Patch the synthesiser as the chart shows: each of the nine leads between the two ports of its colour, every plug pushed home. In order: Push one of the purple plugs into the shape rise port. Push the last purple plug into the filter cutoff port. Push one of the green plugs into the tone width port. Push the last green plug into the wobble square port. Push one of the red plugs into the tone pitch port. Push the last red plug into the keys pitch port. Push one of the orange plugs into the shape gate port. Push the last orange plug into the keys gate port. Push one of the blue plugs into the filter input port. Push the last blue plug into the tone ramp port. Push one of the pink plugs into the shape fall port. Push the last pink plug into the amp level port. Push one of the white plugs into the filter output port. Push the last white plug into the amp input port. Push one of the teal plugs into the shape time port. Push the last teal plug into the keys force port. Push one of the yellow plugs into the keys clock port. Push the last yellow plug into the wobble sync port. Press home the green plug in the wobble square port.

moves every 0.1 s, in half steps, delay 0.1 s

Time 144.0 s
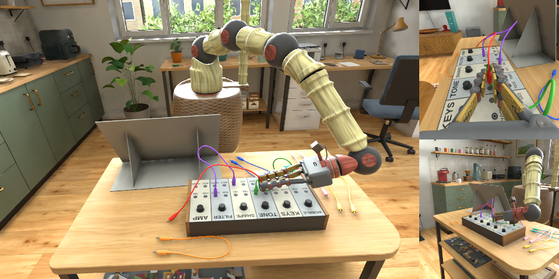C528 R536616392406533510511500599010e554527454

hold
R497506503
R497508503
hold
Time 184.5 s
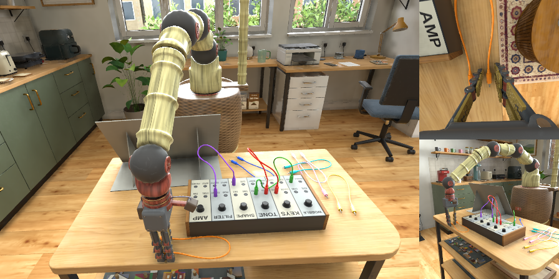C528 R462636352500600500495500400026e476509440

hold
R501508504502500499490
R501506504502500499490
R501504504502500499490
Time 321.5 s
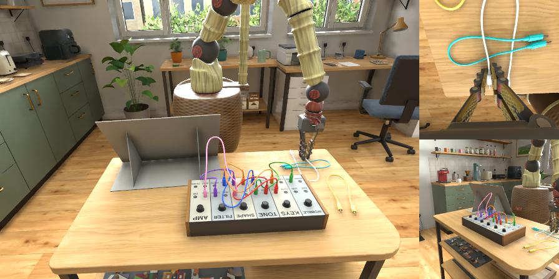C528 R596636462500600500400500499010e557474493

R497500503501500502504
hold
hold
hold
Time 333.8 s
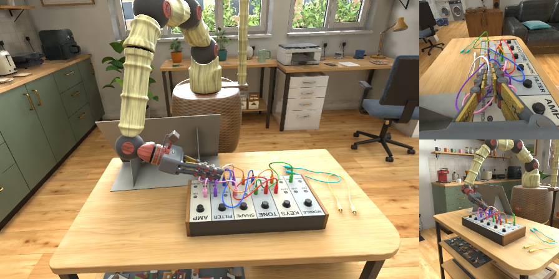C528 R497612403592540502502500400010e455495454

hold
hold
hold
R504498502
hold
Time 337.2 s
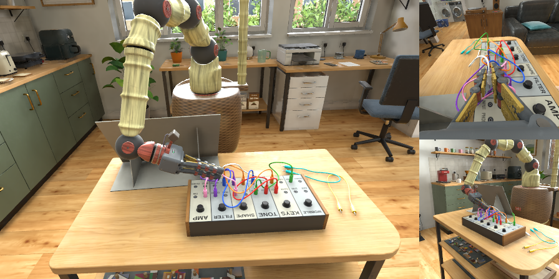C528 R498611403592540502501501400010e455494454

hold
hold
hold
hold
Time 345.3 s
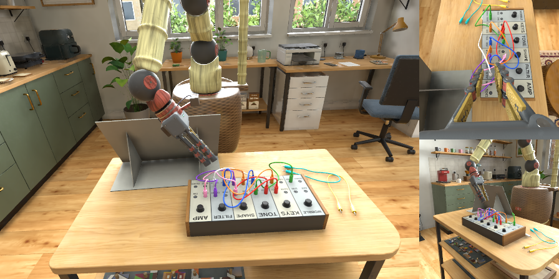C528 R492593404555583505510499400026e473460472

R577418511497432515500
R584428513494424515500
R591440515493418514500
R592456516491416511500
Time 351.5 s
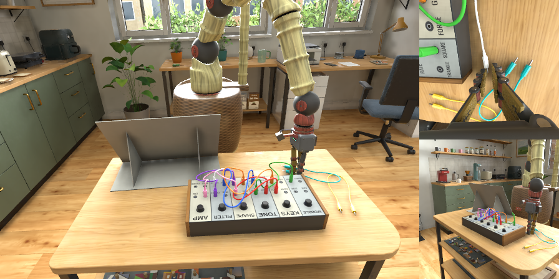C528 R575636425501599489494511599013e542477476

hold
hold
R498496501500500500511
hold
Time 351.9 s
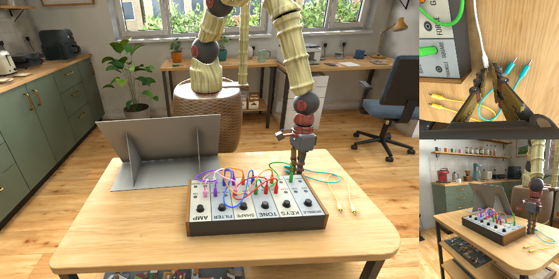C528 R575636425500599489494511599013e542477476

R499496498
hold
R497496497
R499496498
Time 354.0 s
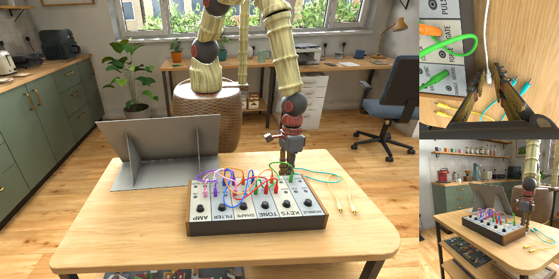C528 R565636423501599488491512599020e536475474

hold
hold
hold
hold
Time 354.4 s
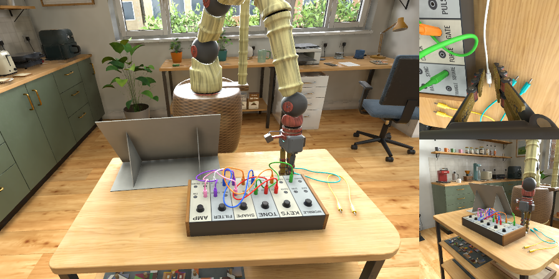C528 R565636423501599489491511599020e536475474

hold
hold
hold
hold
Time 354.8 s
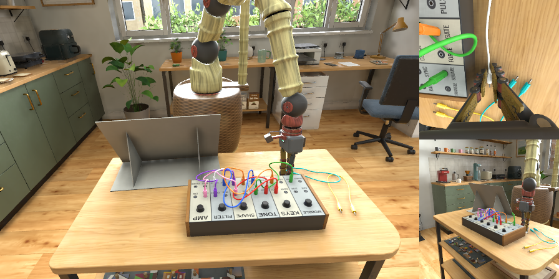C528 R565636423501599489490511599011e536475474

R498480501498500501504
R500460500
R500432500
R498414504
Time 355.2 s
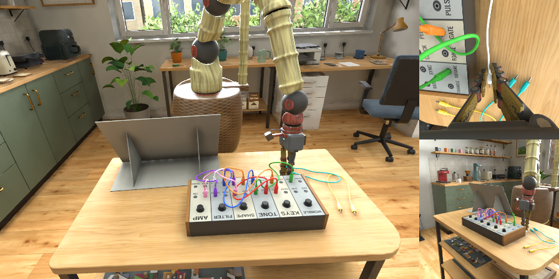C528 R565633422501599488490512599011e535473476

R493400504501506502500
R484400506501516504500
R465402506503538513500
R447404508505560522500
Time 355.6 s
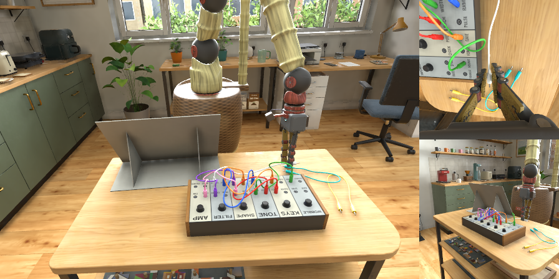C528 R563614423499599488495512599011e530460484

R438406508509576529500
R437408506513584531500
R439410502519586529500
R439412499522586523500
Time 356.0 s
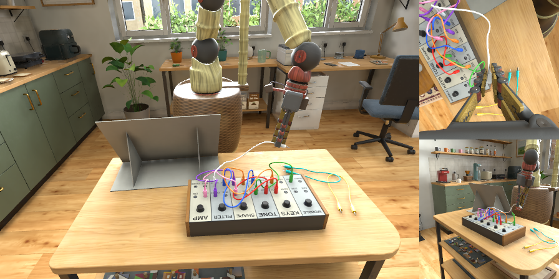C528 R552595424479598499542510590011e526453489

R441416495525586521500
R441424492528586518500
R442438487529586512500
R440452482531586508500
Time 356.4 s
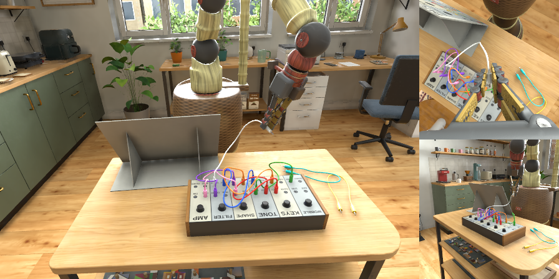C528 R540578423474592531586507551011e521454481

R438466479531586503500
R437480475531584500500
R433494473530584493500
R431506472528586490500
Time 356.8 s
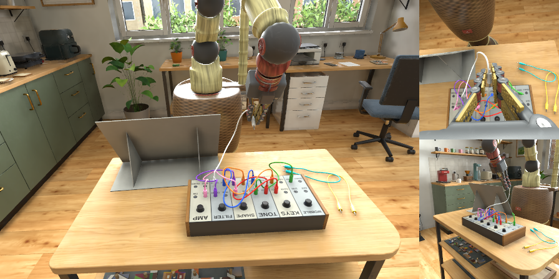C528 R528570418500581558600505494011e508461467

R427520470527588485500
R423530471524586482500
R420536471520586478500
R417538470516586476500
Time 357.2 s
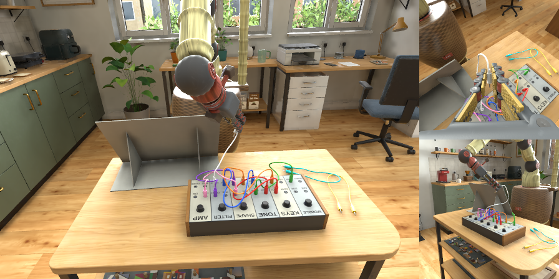C528 R513574411545567559578503438011e487469458

R414542473512586474500
R414546476508584475500
R426558481505574478500
R444566487501558483500
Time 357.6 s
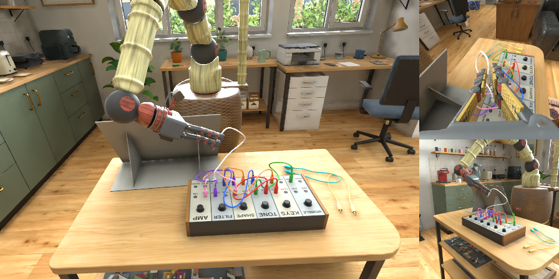C528 R495583405583550525529501404011e463476460

R472562495499534490500
R493548498
R504526502
R504508502
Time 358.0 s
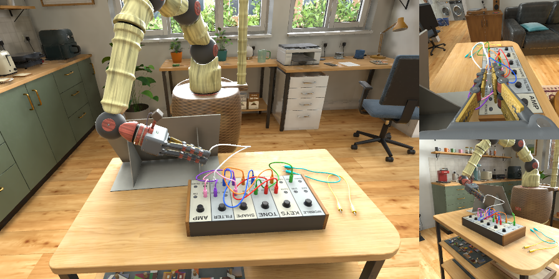C528 R487596403591541502502500400011e452483460

hold
hold
hold
hold
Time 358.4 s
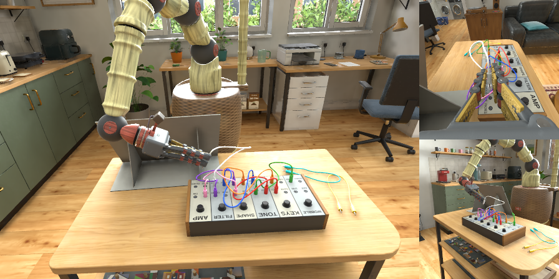C528 R488597403591542501502500400011e452484460

R504498502
hold
hold
hold
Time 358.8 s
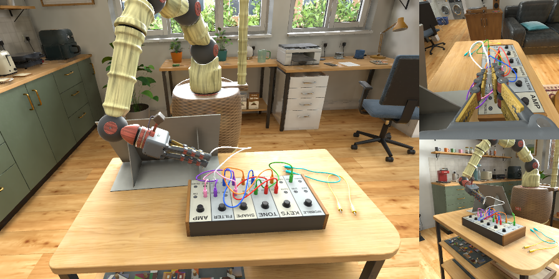C528 R488597403591542502502500400011e452484460

R494506502
R488518502
R480530501
R476538502
R481544503500502500500
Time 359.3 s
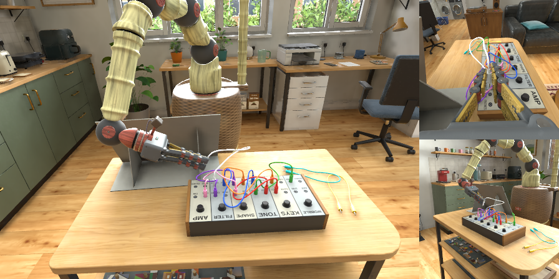C528 R485601403591542502502500400011e450488458

R494544502
R505540503
R513534502
R521520503
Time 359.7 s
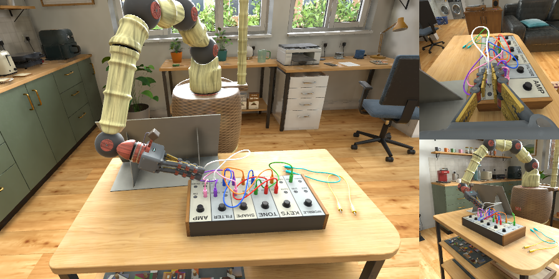C528 R483611403591541501501500400011e447496456

R527506504
R528498502
R525496502
R515496503
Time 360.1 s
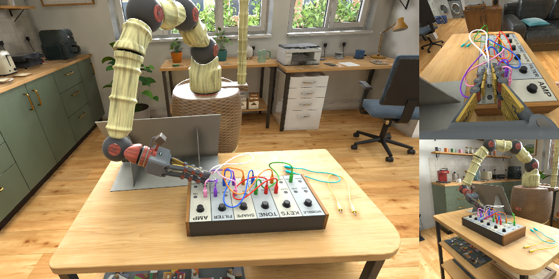C528 R487614403591542501501500400011e449497455

hold
hold
R503500503
R505502503
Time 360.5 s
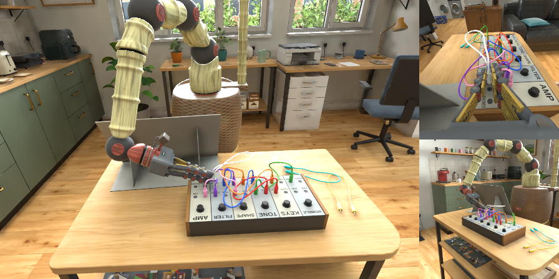C528 R489614403591542501501500400011e450496454

R505504503
R504504502
R503502503
hold
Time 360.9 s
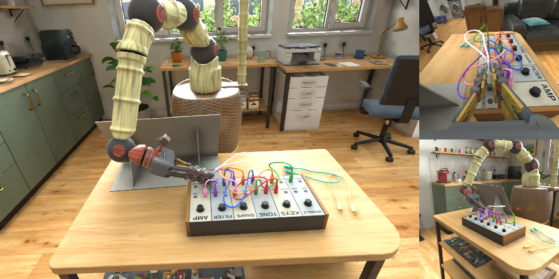C528 R490615403591542501501500400011e450497454

hold
hold
hold
R501500502
R501502502
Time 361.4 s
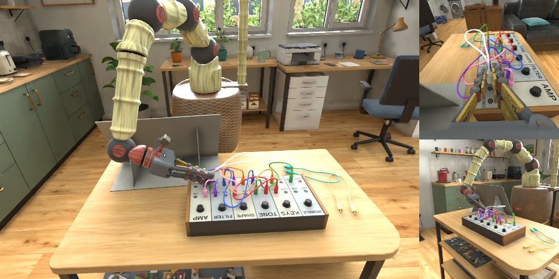C528 R490615403591542501501500400011e450497454

R501496502
hold
hold
R503498503
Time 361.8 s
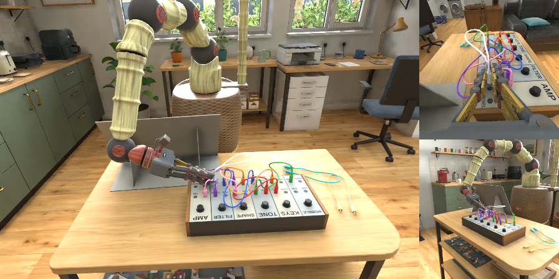C528 R490615403591542501501500400011e450497454

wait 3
R504498505
R503500503
R503502503
R500504503
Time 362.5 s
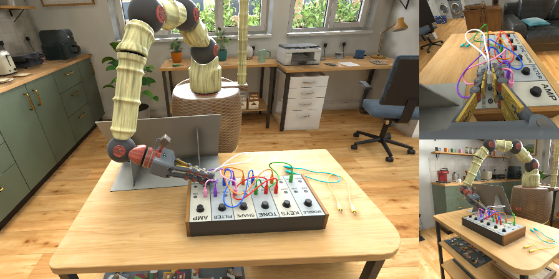C528 R490615404591542501501500400011e450497454

hold
R497504503501500504500
R494504502501500510500
R494504502500500521500
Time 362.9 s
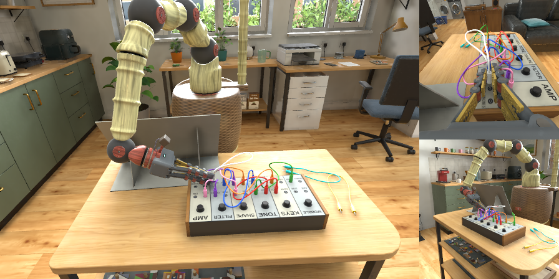C528 R490616404591541501501500400011e450498454

R495500504499498530500
R495498504500498534500
R495498504501500533500
R494498505501500533500
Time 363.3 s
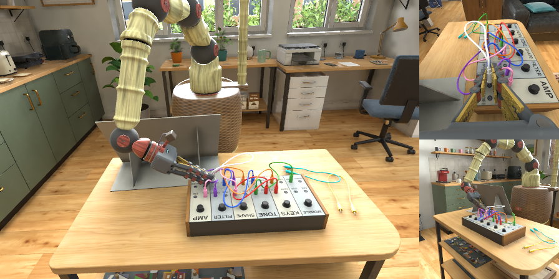C528 R489616403583556501502499400011e455489456

R493498504500500534500
R494498505501500533500
R495500504500500531500
R497500505501500533500
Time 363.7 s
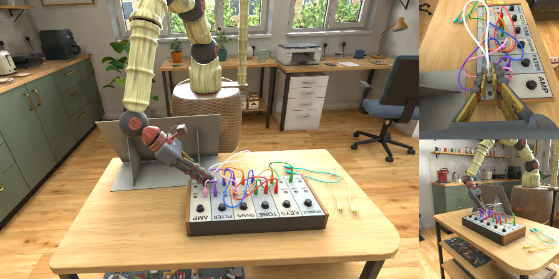C528 R488615403568573500501499400011e462479460

R500500506501500533500
R501498504501500533500
R501496504502498530500
R501496504501498520500
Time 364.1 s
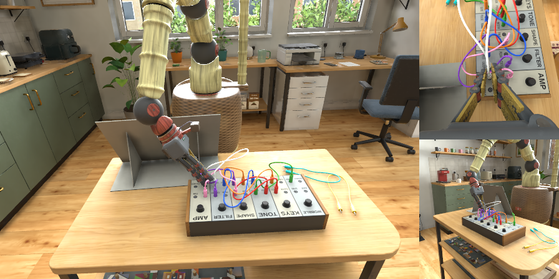C528 R489616403550586500501499400011e470471464

R498498504501500510500
R498498504
hold
hold
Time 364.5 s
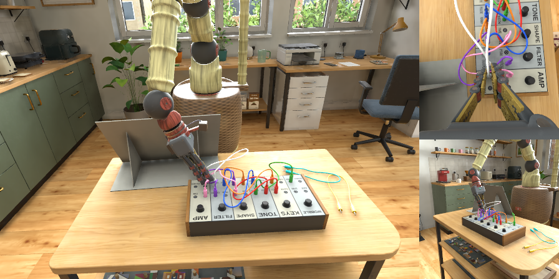C528 R489615403542591500501499400011e473468465

R498498504502500499490
R500502506501500502500
R501508504
R501510504
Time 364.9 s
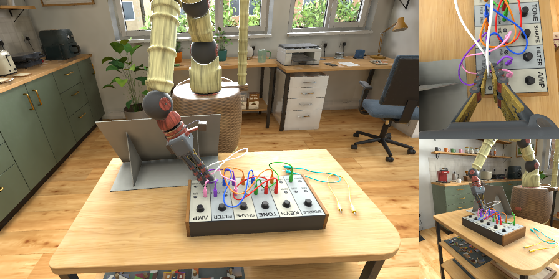C528 R489615403542591500501500400011e473468465

R500512506502500496500
R498510504500500494500
R498512504502500493500
R498512504502500496500
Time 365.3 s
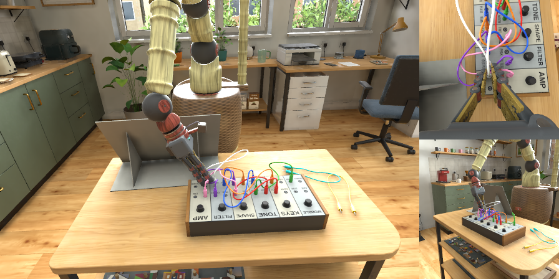C528 R489617403544590500501499400010e472470464

R500514506500500494500
R500514506500500494500
R500510506502500493500
R498510504500500494500
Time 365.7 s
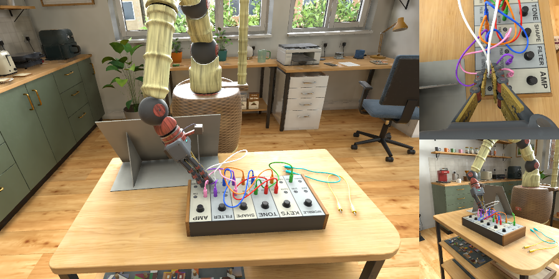C528 R488618403548588500501499400010e470472463

R497512505500500494500
R497514505500500494500
R497516505502500496500
R498516504502502496500
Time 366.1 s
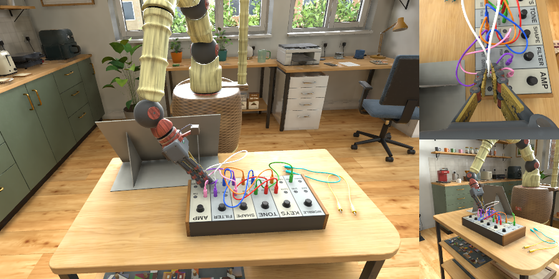C528 R488618403552585500502499400010e468474462

hold
R500516506501500502500
hold
R500516506501500502516
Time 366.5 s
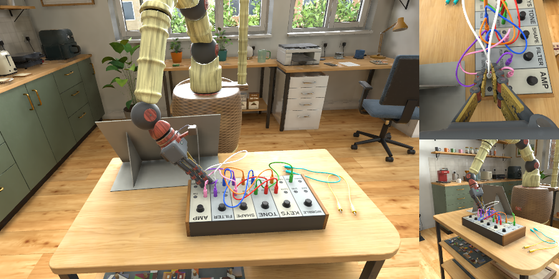C528 R488618403555584500501499400010e467475461

R500508506
R502498506
R502494506
R502492506500500503500
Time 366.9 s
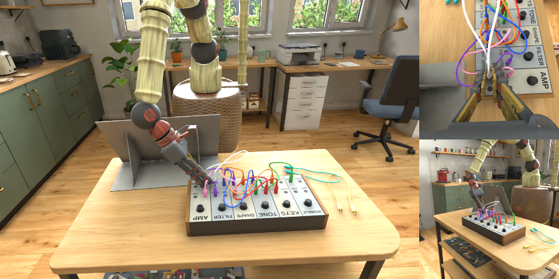C528 R488618403555584501501500400012e467475462

hold
hold
R493496501
R484494500
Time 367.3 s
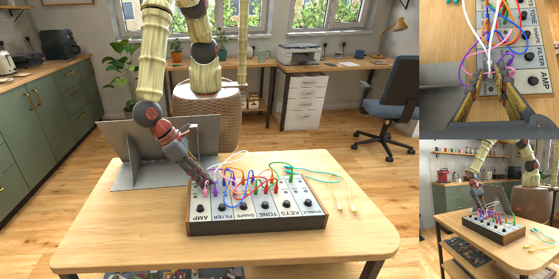C528 R488618404554584500501500400026e468474462

R472492500
R462488501
R467490501
R483492501
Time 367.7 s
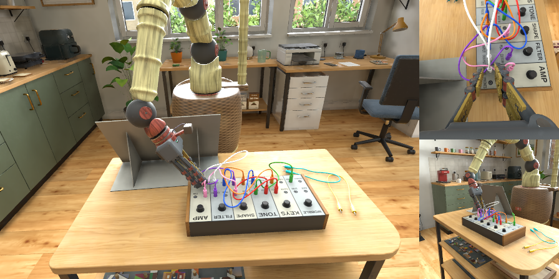C528 R483617404554584501501500400026e465474463

hold
hold
hold
hold
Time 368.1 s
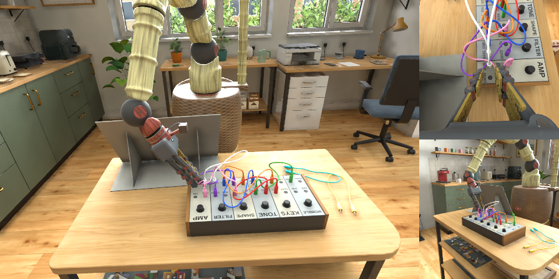C528 R480616404554584501501500400026e464473463

R494480502
R487460500
R479430500
R476408502
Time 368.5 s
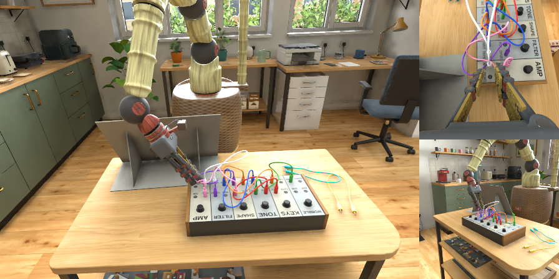C528 R479612403553585500501500400026e464471465

R480390501
R490382503
R504382505
R515384506501502502500
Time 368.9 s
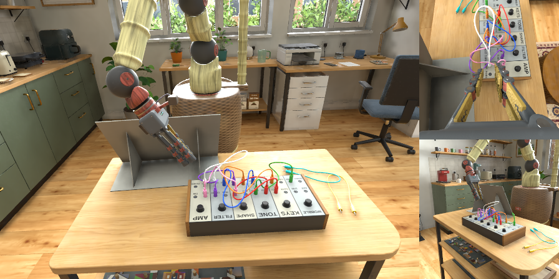C528 R475592404553585500501499400026e465459474

R545402517502506506500
R574422526502510512500
R598454535503512516500
R608478537501514517500
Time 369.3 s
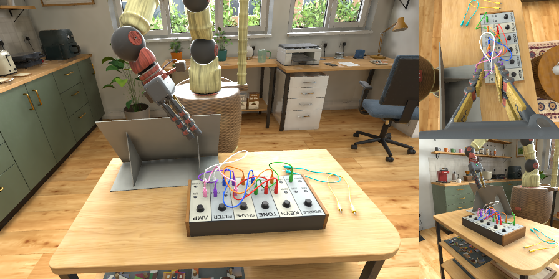C528 R483571406549587498496500400026e474446487

R610494538503514519500
R608496537503514519500
R606500539503516516500
R606504539503516516500
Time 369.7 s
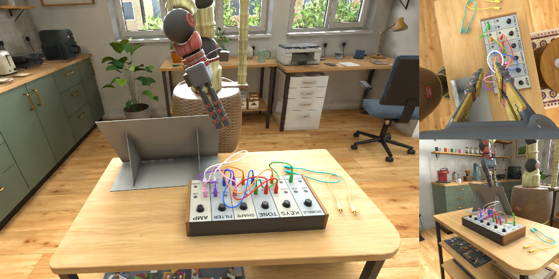C528 R506569414536593495486500401026e488439499

R603516538503514516500
R601530535504514515500
R595548535504514515500
R587560531504514515500
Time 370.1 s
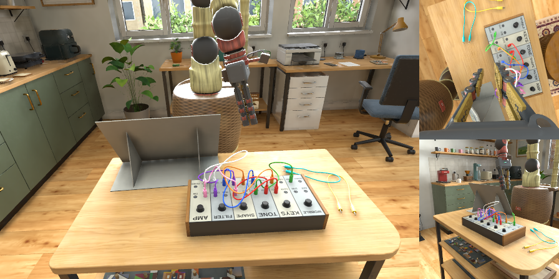C528 R529573422524597494475500403026e498437504

R581570531505512512500
R577576529503512510500
R574578529503512510500
R574578529503512510500
